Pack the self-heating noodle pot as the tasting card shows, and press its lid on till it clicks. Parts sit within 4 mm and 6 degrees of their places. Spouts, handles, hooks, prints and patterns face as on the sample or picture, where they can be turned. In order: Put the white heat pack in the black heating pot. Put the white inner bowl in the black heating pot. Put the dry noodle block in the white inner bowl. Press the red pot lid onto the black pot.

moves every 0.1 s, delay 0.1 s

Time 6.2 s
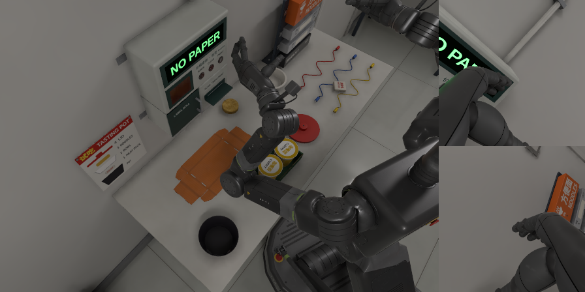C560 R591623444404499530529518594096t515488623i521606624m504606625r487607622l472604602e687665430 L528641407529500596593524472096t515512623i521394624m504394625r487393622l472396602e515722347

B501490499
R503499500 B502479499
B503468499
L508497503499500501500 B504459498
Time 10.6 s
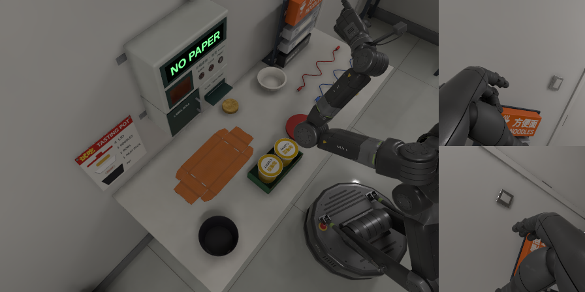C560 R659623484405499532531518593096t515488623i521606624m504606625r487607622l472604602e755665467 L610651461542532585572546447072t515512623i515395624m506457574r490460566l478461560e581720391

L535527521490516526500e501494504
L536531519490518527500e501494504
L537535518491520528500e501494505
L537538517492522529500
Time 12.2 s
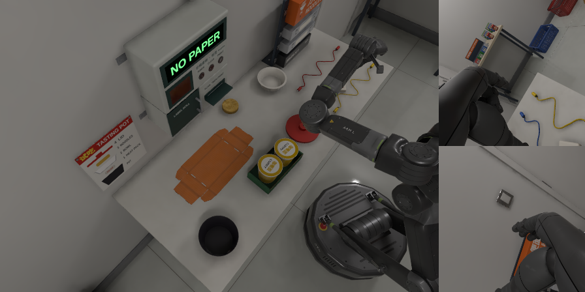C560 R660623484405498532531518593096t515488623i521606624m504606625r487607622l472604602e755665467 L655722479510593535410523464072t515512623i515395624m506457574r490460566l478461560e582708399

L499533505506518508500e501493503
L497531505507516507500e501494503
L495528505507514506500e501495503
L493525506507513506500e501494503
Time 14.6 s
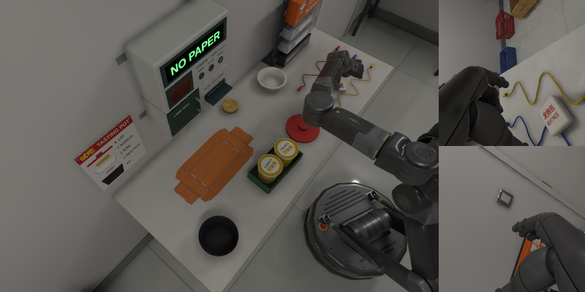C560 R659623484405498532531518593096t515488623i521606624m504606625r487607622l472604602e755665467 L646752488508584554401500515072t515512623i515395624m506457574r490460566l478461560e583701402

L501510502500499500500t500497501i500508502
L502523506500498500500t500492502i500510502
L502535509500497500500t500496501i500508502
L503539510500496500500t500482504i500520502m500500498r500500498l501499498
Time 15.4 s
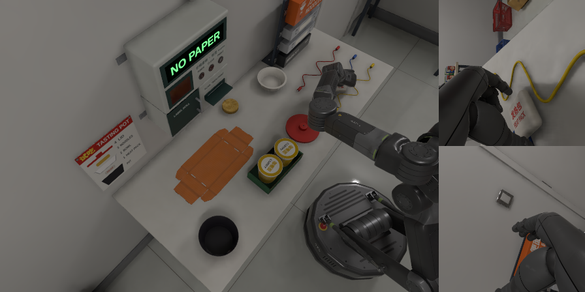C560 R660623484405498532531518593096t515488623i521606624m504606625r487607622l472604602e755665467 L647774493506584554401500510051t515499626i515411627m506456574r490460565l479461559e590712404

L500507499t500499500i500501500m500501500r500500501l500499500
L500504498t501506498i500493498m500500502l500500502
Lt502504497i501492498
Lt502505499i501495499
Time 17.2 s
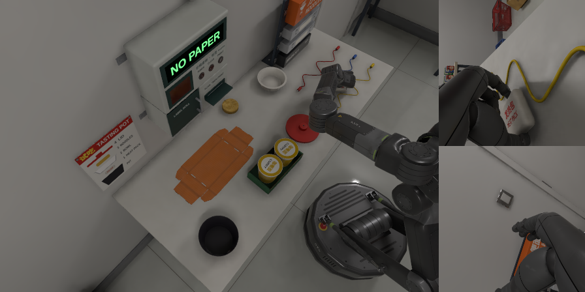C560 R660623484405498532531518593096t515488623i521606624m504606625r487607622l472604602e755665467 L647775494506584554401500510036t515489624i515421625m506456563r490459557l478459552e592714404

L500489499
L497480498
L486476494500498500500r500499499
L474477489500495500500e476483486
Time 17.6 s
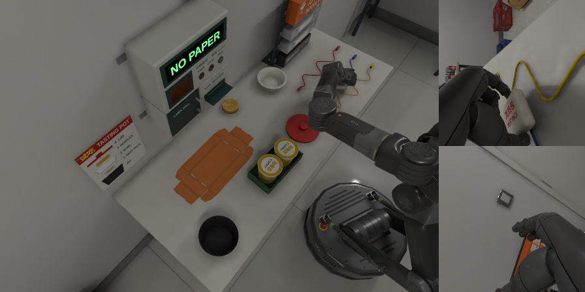C560 R660623484405498532531518593096t515488623i521606624m504606625r487607622l472604602e755665467 L646770493505584554400500510036t515489624i515421625m506455563r490458556l478458551e590712404

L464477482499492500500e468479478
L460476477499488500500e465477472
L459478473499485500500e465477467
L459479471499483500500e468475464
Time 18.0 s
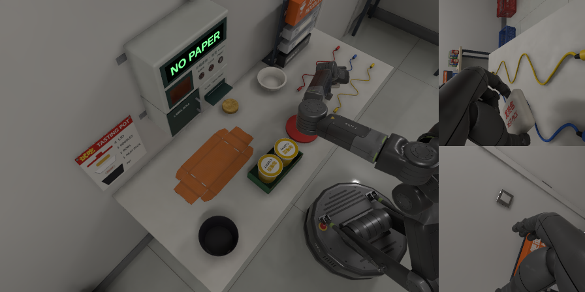C560 R659623484405498532531518593096t515488623i521606624m504606625r487607622l472604602e755665467 L631760485497584553400500495036t515489624i515421625m506455563r490457556l478458551e577703395

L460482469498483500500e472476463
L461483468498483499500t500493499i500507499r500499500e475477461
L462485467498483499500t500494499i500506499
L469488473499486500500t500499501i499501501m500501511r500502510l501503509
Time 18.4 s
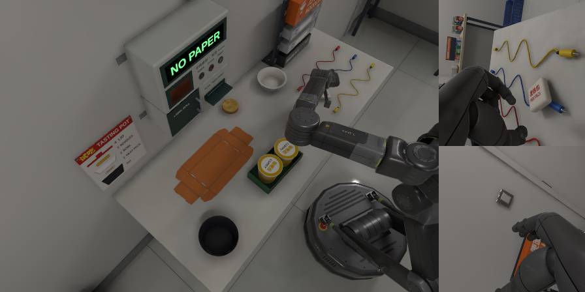C560 R659623484405499532531518593096t515488623i521606624m504606625r487607622l472604602e755665467 L613753472485586549405500470020t515478623i516432624m506455563r490457556l478458551e564693379

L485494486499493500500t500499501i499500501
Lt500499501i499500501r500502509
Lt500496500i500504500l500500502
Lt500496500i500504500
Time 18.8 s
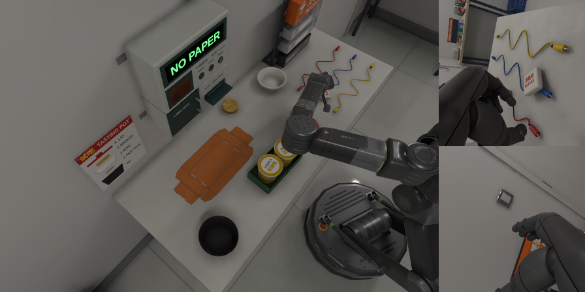C560 R659623484405499532531518593096t515488623i521606624m504606625r487607622l472604602e755665467 L606751467480586547408500461017t515476624i515433625m506457574r490460566l479461560e560689369

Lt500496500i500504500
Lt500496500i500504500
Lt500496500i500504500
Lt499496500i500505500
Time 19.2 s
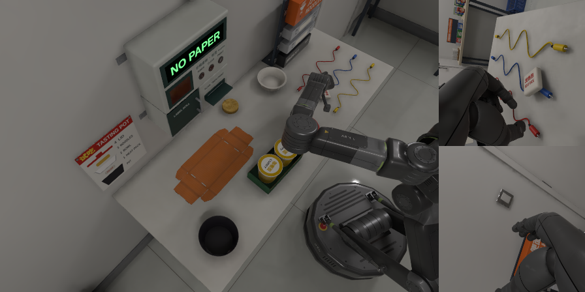C560 R659623484405499532531518593096t515488623i521606624m504606625r487607622l472604602e755665467 L606751467480586547408500461010t515472624i515437625m506456574r490460566l478461560e560689370

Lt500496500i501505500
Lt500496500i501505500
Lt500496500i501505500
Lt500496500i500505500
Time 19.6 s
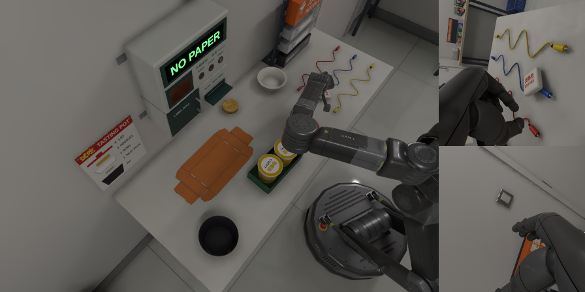C560 R659623484405499532531518593096t515488623i521606624m504606625r487607622l472604602e755665467 L606751467480586547408500461002t515467624i516443625m506456574r490460566l478461560e560689370

Lt500496500i500505500
Lt500496500i500504500
L502499500500498500500t500505500i499491499
L504498501500494500500t500512500i499484499
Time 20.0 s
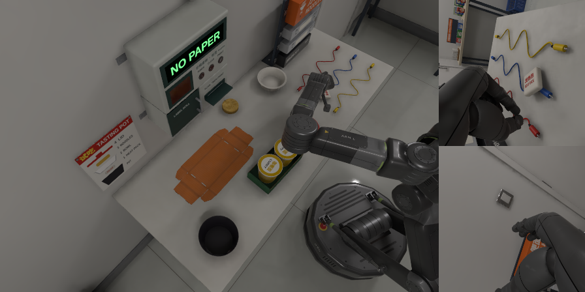C560 R659623484405499532531518593096t515488623i521606624m504606625r487607622l472604602e755665467 L606751467480586547408500461000t515462624i516448626m506456574r490460566l478461560e560689370

L508498503500489501500t500517500i499479499
L512499505500485501500t500519500i499479500
L514498507501482501500t500519500i500481500
L515498508501481501500t500519500i500482500
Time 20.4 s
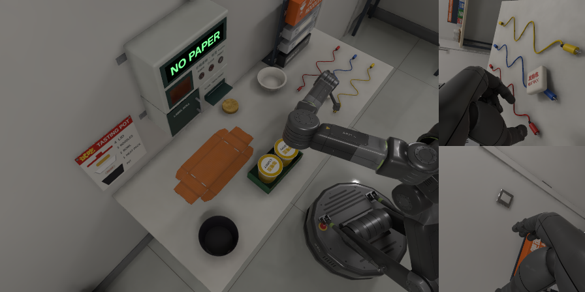C560 R659623484405499532531518593096t515488623i521606624m504606625r487607622l472604602e755665467 L610751469471586542416499445026t515481624i515425625m506456574r490460566l478461560e562688373

L515497509501480501500t500515500i500485500
L516498510501480501500
L516498510502480501500
L516498509502481502500
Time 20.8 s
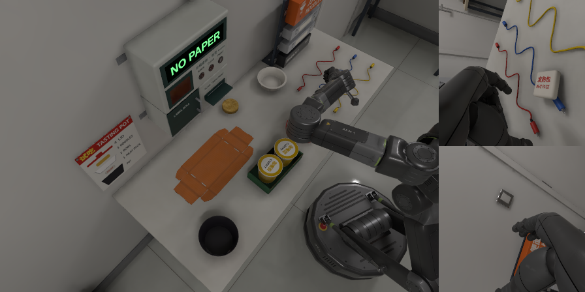C560 R659623484405499532531518593096t515488623i521606624m504606625r487607622l472604602e755665467 L616751473459585533436499424051t515498624i515408625m506456574r490460566l478461560e566693381

L516499509501481502500
L515499509501481501500e523504530
L515500509501481501500
R500499499 L515500509501481501500
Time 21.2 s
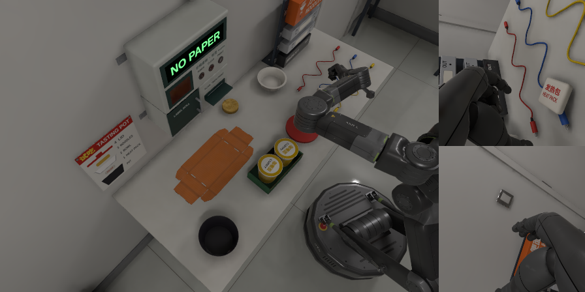C560 R659623484405499532531518593096t515488623i521606624m504606625r487607622l472604602e755665467 L622751476450584521460499408052t515499624i515407625m506456574r490460566l478461560e574697393

L515502509500481501500
L514502509500481502500
L512503508501482502500
L510504507501482501500
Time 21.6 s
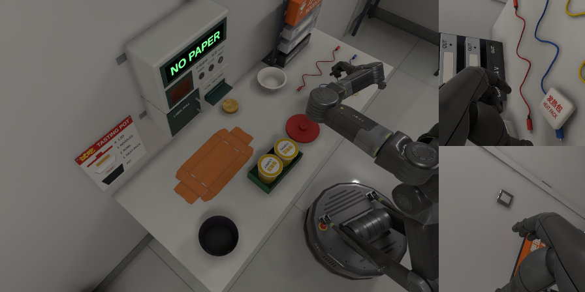C560 R659623484405499532531518593096t515488623i521606624m504606625r487607622l472604602e755665467 L628752480444583506487499401052t515499624i515407625m506456574r490460566l478461560e587700405

L507505505501484501500
L504505503501487501500
L501504500501492501500
hold
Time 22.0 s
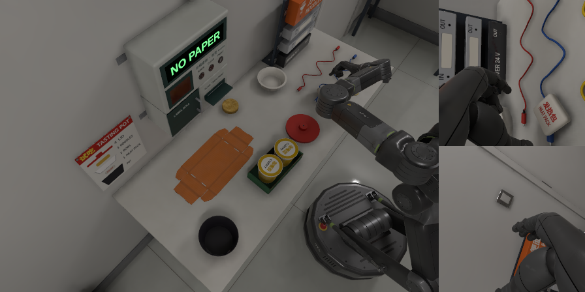C560 R660623484405498532531518593096t515488623i521606624m504606625r487607622l472604602e755665467 L631754482443582495509500400052t515499624i515407625m506456574r490460566l478461560e597703412

L499499499
hold
hold
hold
L497508500e500500500
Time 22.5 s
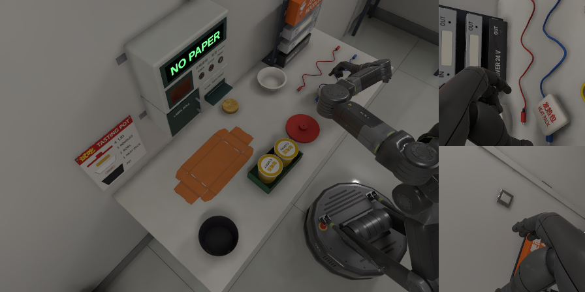C560 R660623484405498532531518593096t515488623i521606624m504606625r487607622l472604602e755665467 L630754482443582494510500401052t515499624i515407625m506456574r490460566l478461560e598704412

L493518500
L490527500499499501500
L490532499
L493528499
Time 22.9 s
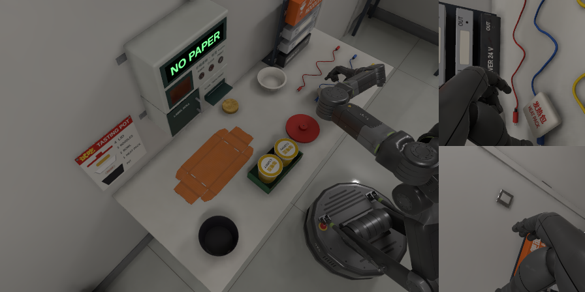C560 R660623484405498532531518593096t515488623i521606624m504606625r487607622l472604602e755665467 L628764482442581493511499401052t515499624i515407625m506456574r490460566l478461560e598706412

L494521498
L496514498
L497511498
L499505499
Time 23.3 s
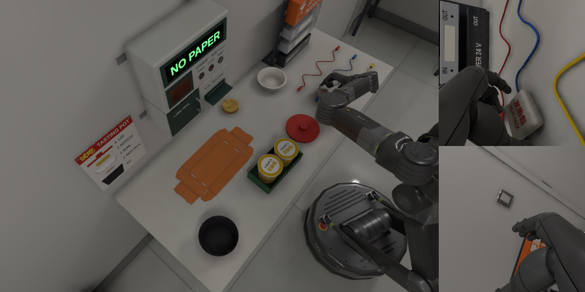C560 R660623484405498532531518593096t515488623i521606624m504606625r487607622l472604602e755665467 L625772482442581493511499401052t515499624i515407625m506456574r490460566l478461560e599712410

L500501499
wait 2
L499499499t500497500i500504500
L499500499t500495500i500506500
Lt500495500i500506500
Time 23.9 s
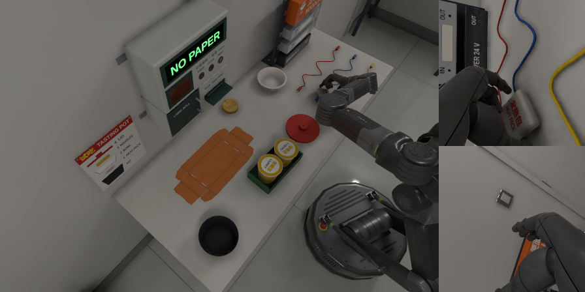C560 R660623484405498532531518593096t515488623i521606624m504606625r487607622l472604602e755665467 L625774482442581493511500401050t515498624i515409625m506456574r490460566l478461560e599713410

Lt500495500i500506500
Lt500495500i500506500
Li500506500
Lt500496500i500505500
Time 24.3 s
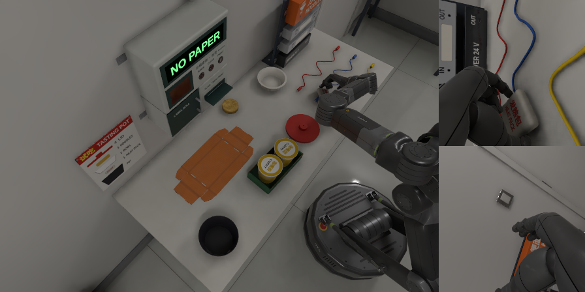C560 R660623484405498532531518593096t515488623i521606624m504606625r487607622l472604602e755665467 L625774482442581493511500401040t515492624i515417625m506456574r490460566l478461560e599713410

Lt500496500i500505500
Lt500501500i500501500
Lt500497500i500504500r500500499
L500497499t500492500i500508500m500500497r500500497l501500498
L500489499t501489499i501510499
L497480498t501488499i501510499m500500497r500500497l501499497e494488501
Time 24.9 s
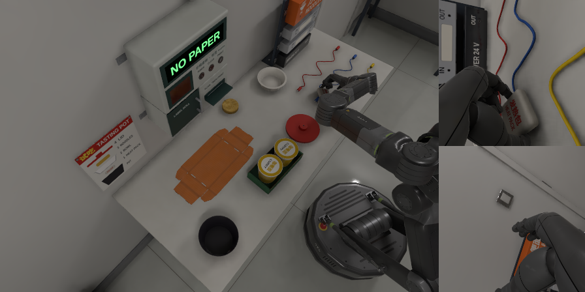C560 R660623484405498532531518593096t515488623i521606624m504606625r487607622l472604602e755665467 L625774482442581493511499401037t515490624i515421625m506456574r490460565l479461559e599713410

L485476494500498500500i501511499m500500497r500500497e486485497
L473477488500495500500t500489499m500500497l501500497e478486490
L463477482501491499500m500500497r500500497l500500498e473488485
L459477477501487498500e472489482
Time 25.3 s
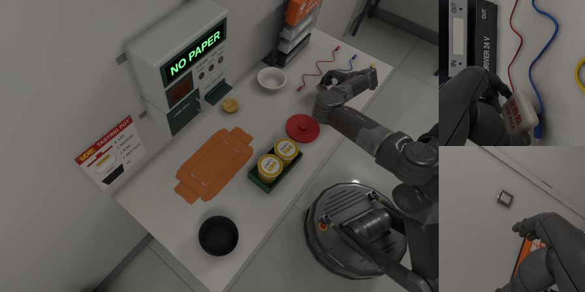C560 R660623484405498532531518593096t515488623i521606624m504606625r487607622l472604602e755665467 L619765480442581491514500401036t516489624i515421625m506456569r490460562l479460556e593707408

L457478474500484498500m500500497r500499497l500500498e472489480
L458479471500483498500
L459482468500482499500m500500497r500499497l500499498
L460483467501482499500
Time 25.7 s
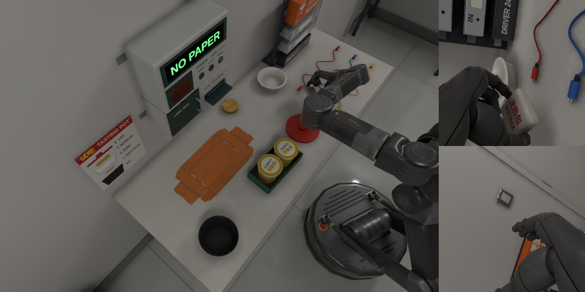C560 R659624484405499532531518593096t515488623i521606624m504606625r487607622l472604602e755665467 L602756469448583480535500407036t515489624i515421626m506456566r490459559l479460553e581703399

L460485465501483498500m500499497l500499498e477493473
L461487464500483498500r499499499e477492471
L461487463501483499500e479493470
L463488462501484499500e481496469
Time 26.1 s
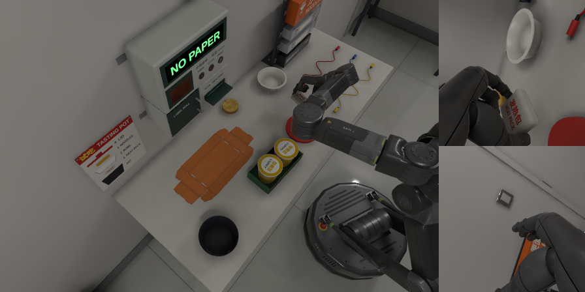C560 R659623484405498532531518593096t515488623i521606624m504606625r487607622l472604602e755665467 L585750454457585469558500419036t515489624i515421626m506455563r490459557l478459551e570700387

L463489461501484499500e482495467
L463491459500483499500e483495465
L464490459501483499500e485494464
L465491459501484499500e487494463
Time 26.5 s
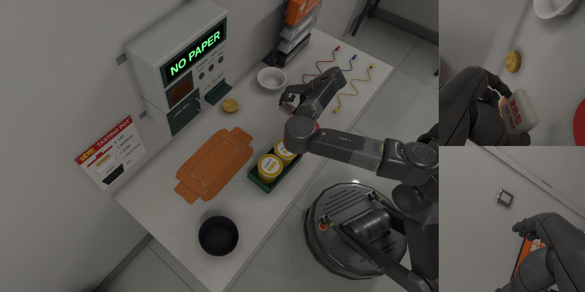C560 R659623484405499532531518593096t515488623i521606624m504606625r487607622l472604602e755665467 L569746437467586461576500435036t515489624i515421626m506455563r490458556l478459551e562698372

L466492458501484499500e489494461
L466493457501484500500e492496462
L467494457501484500500e494494463
L467494456501484500500
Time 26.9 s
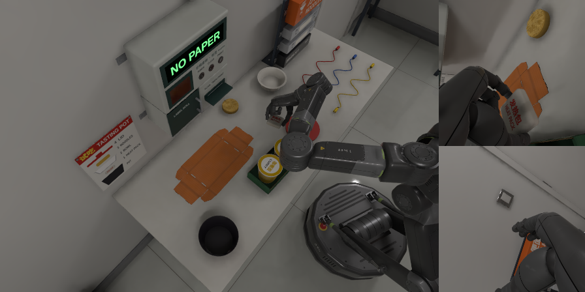C560 R659623484405499532531518593096t515488623i521606624m504606625r487607622l472604602e755665467 L554743419479587456590500456036t515489624i515421626m506455563r490458556l478459551e557696355

L469495456502484500500
L469496456502484500500
L469496455501484500500
L470496454501484500500
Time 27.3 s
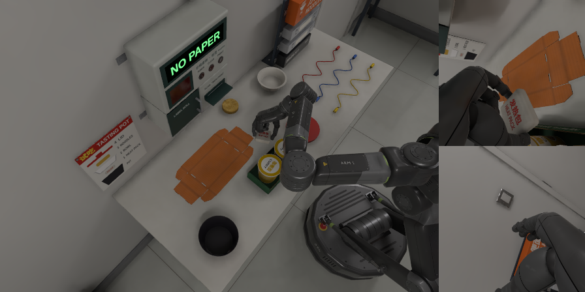C560 R659623484405499532531518593096t515488623i521606624m504606625r487607622l472604602e755665467 L540742400490589455598500479036t515489624i515421626m506455563r490458556l478459551e556693338

L471496454502484500500
L472497454502484500500
L472498453502484500500
L473499452501484501500
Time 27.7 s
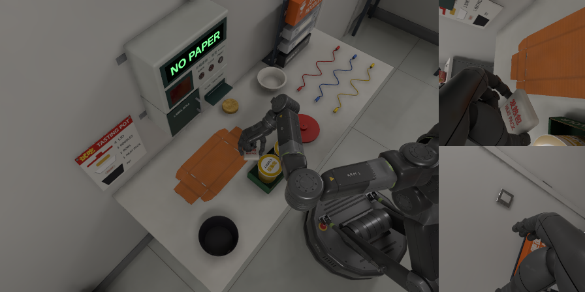C560 R659623484405499532531518593096t515488623i521606624m504606625r487607622l472604602e755665467 L527741380502590456600500503036t515489624i515421626m506455563r490458556l478459551e558690323

L474500451501483501500
L475500452502484501500
L476501451502484501500
L478502451502483501500
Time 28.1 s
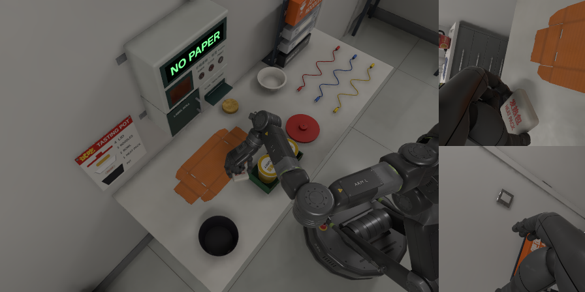C560 R659623484405499532531518593096t515488623i521606624m504606625r487607622l472604602e755665467 L515741359511591460596500527036t515489624i515421626m506455563r490458556l478459551e562687311

L479503450501482501500
L480504449501483501500t499490499r500499499l500499500
L482506449501483501500e506499487
L485507449502482502500
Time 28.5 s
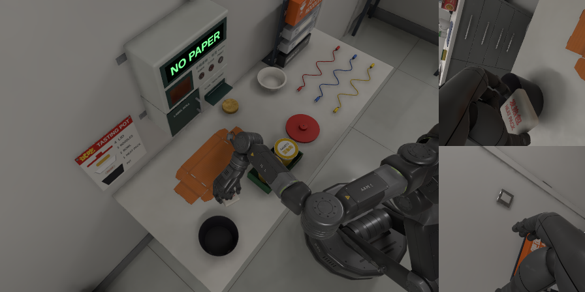C560 R659623483405499532531518593096t515488623i521606624m504606625r487607622l472604602e755665467 L506744337520592466586500551036t515489624i515421626m506455563r490458556l478459551e565684304

L488508451502482502500
L492509454501483502500
L496508464500488501500
L500506475500492501500
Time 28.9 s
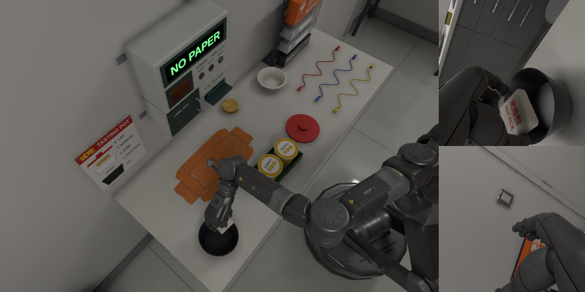C560 R659623483405499532531518593096t515488623i521606624m504606625r487607622l472604602e755666467 L500748316526593475570499572036t514489624i515421626m506455563r490457556l478458551e567683300

L501502487
hold
hold
hold
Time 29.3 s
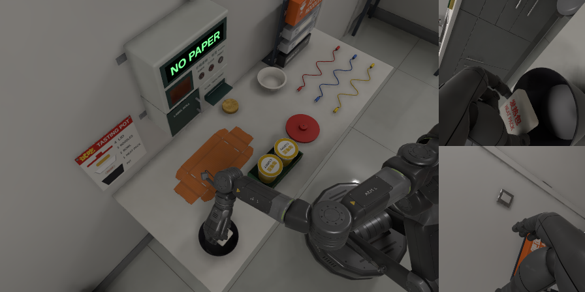C560 R659623483405498532531518593096t515488623i521606624m504606625r487607622l472604602e755666467 L500750309527593477564500577036t514489624i515421626m506455563r490457556l478458551e568683299

hold
hold
L501499503t501489500
hold
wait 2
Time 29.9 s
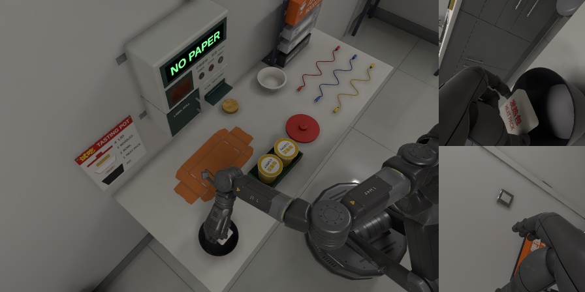C560 R659623483405499532531518593096t515488623i521606624m504606625r487607622l472604602e755666467 L500750310527593477565500576036t514489624i515421626m506455563r490457556l478458551e568683299

L501498501500504500500
L501498501500508500500
L501498501500513500500
L501499501500516500500
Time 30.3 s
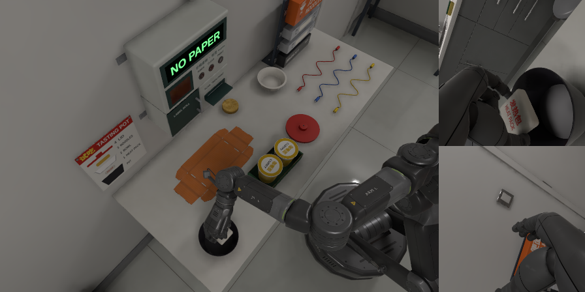C560 R659623483405499532531518593096t515488623i521606624m504606625r487607622l472604602e755666467 L500750310526593476569500573036t515489625i515421626m506455563r490457556l478458551e569682298

L500499501500518500500
L500498501500518500500
L500498501500518500500e510497487
L500498501500518501500
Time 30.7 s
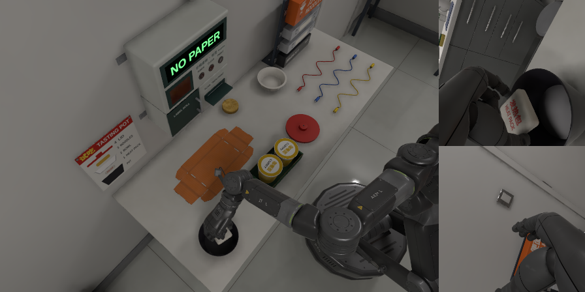C560 R659623483405499532531518593096t515488623i521606624m504606625r487607622l472604602e755666467 L500750310519593470585500553036t515489625i515421626m506455563r490457556l478458551e573680293

L500499501500518501500
L500499501500519500500
L500498501500518500500
L500498501500516500500
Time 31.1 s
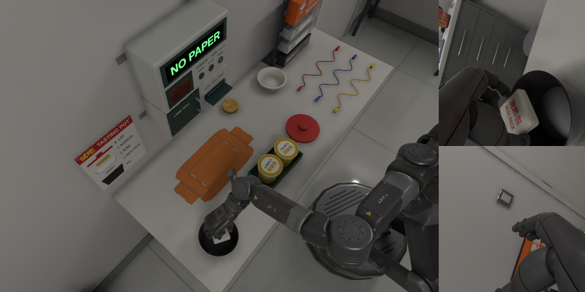C560 R659623483405499532531518593096t515488623i521606624m504606625r487607622l472604602e755665467 L499750310510593465596500527036t515489625i515421626m506455563r490457556l478458551e577678288

L501499501501513500500
L501499501501509500500
L501498501500505500500
hold
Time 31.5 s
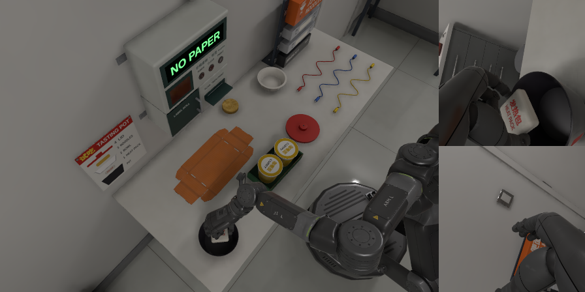C560 R659623483405499532531518593096t515488623i521606624m504606625r487607622l472604602e755665467 L498750310503594465600500508036t515489625i515421626m506455563r490457556l478458551e581676284

hold
hold
L500500501500495500500t502489499
L500501500500491500500
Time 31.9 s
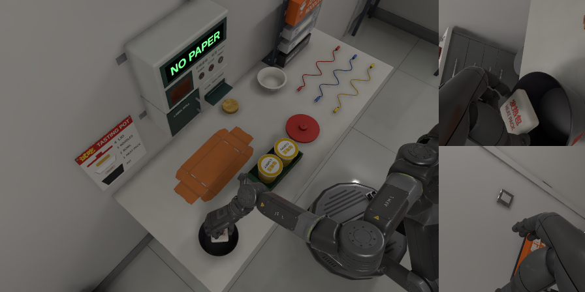C560 R659623483405499532531518593096t515488623i521606624m504606625r487607622l472604602e755665467 L498750310503593464600500507036t515489625i515421626m506455563r490457556l478458551e581676284

L500501501500487500500
L499502501500483500500
L499503501500481500500
L499504500499481500500
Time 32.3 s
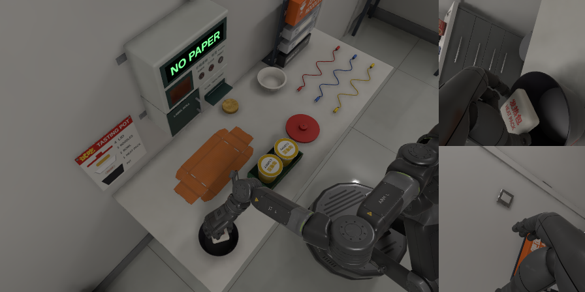C560 R659623483405499532531518593096t515488623i521606624m504606625r487607622l472604602e755665467 L498751311510594466596500529036t516489625i515421626m506455563r490457556l478458551e577678288

L499504500499481500500
L499504500500481500500
L499503500500481500500
L499503500500481500500
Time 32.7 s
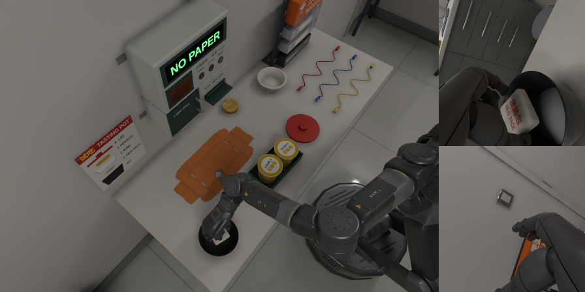C560 R659623483405499532531518593096t515488623i521606624m504606625r487607622l472604602e755665467 L498754310520594471584500555036t516489625i515421626m506455563r490457556l478458551e571680294

L500503500500482500500
L500504500499482500500t499489499
L500506500499486500500
L500511500500490500500
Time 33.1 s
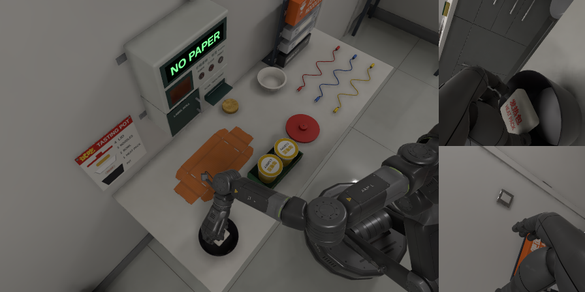C560 R659623483405499532531518593096t515488623i521606624m504606625r487607622l472604602e755665467 L498756311527593477566500575036t516489625i515421626m506455563r490457556l478458551e567683301

L501523500
L501534500500498500500
L500532500
L500523500
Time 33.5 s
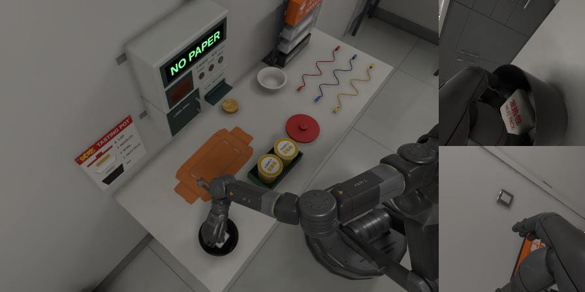C560 R659623483405499532531518593096t515488623i521606624m504606625r487607622l472604602e755665467 L498767310529593479561499580036t515489624i515421626m506455563r490457556l478458551e564686307

L501515501
L502509501
L501503500
hold
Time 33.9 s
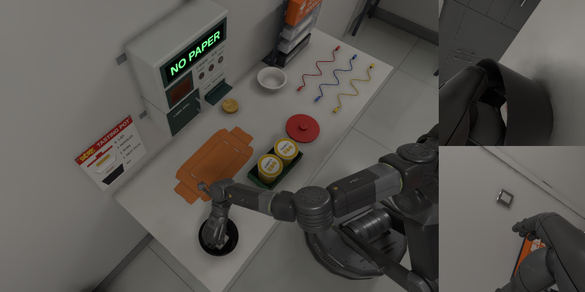C560 R659623483405499532531518593096t515488623i521606624m504606625r487607622l472604602e755665467 L498774310529593479561499580036t515489624i515421626m506455563r490457556l478458551e562689311

hold
L501499501t501492500i501508499
L501500501t500497500i500503500
Lt500501500i500499500
Lt500501500i500498500
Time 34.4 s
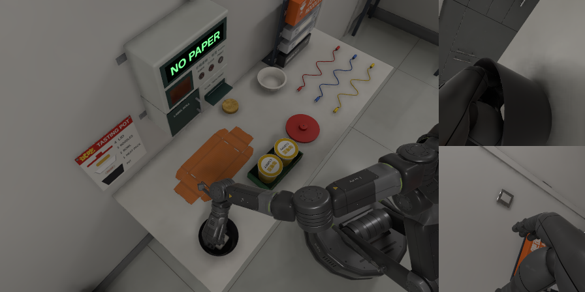C560 R659623483405499532531518593096t515488623i521606624m504606625r487607622l472604602e755665467 L498774311529593479561499579037t515490625i515421626m506455563r490457556l478458551e562689311

Lt500502500i500498500
Lt500502500i500498500
Lt500504500i500494500m500501502r500501501l500501501
Lt500503500m500501506r500501502l500500503
L501498499t500501500i500496500m500502507r500502506l500501504
Lm500501507r500501504l501503504
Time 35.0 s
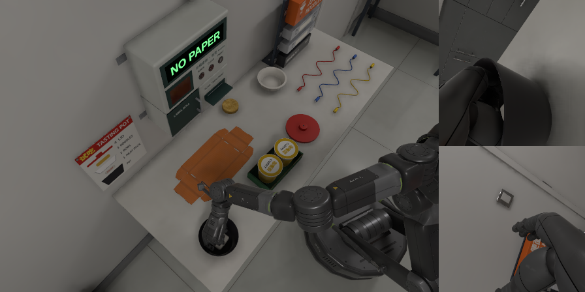C560 R659623483405499532531518593096t515488623i521606624m504606625r487607622l472604602e755665467 L498774311529593479561499579044t515494625i515414626m506456565r490458557l478459552e562689311

Lm500500506l501502505
Lr500502503l501500503
Lr500502503l501499503
Lm500500501r500501503l501500502
